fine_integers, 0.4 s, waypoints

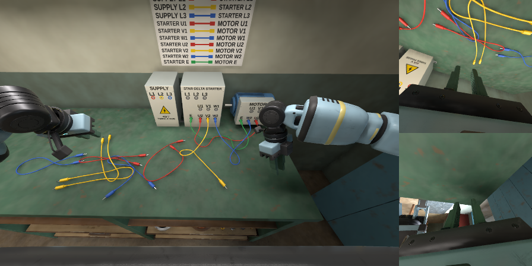R 419 -284 912, -43 -26 -86, 54 -84 -1, 26. L 498 377 1008, 49 9 -87, -21 98 -1, 25. Base. Head 0 46. Camera 178 -1 1347, 70 0 -72, 0 -100 0
41940,-28417,91249,27887,8238,-7585,2595,49821,37718,100823,-2732,26052,607,2540,0,0,0,-6,8013

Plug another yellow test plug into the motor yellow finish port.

41979,-28377,91247,27881,8239,-7588,2595,49873,37743,100813,-2732,26055,600,2540,11,6542,11,1,8010
